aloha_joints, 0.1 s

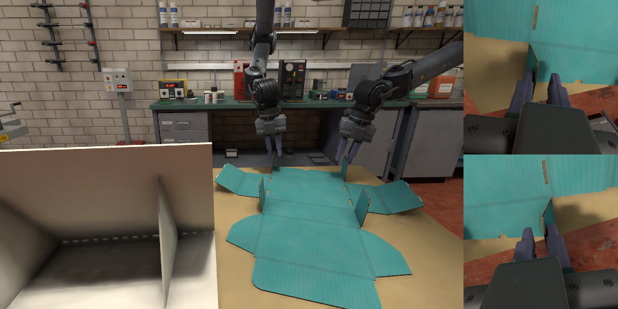R joints -43 10 -6 111 -33 -62 34, 124 -167 79, -2 20 -98, 13 -97 -20, 20. L joints -28 26 -51 108 3 -61 60, 94 50 78, 3 -20 -98, 13 -97 20, 23. Torso joints 731. Base. Camera 892 -4 364, -86 -36 -36, -39 92 -1
[-0.487, 0.453, -0.890, 1.894, 0.053, -1.069, 1.039, 0.25, -0.757, 0.176, -0.105, 1.944, -0.581, -1.086, 0.591, 0.21, 0.731, 0.000, 0.000, 0.000]

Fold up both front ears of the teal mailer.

[-0.520, 0.407, -0.804, 1.846, -0.103, -0.923, 1.082, 0.19, -0.728, 0.078, -0.003, 1.871, -0.811, -1.016, 0.643, 0.19, 0.730, 0.000, 0.000, 0.000]
